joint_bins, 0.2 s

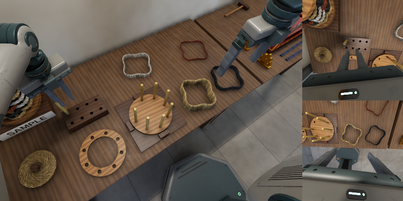R joints 107 25 -79 120 -68 98 -81, 438 -57 302, 0 0 -100, 0 -100 0, 128. L joints 110 60 -111 87 100 -87 44, 622 486 183, -1 -1 -100, 34 -94 0, 26. Torso joints 668. Base. Camera 267 362 701, 39 -24 -89, -45 -89 5

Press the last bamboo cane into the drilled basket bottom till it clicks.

128 128 128 128 128 128 128 255 125 125 127 108 129 129 111 51 127 128 128 128
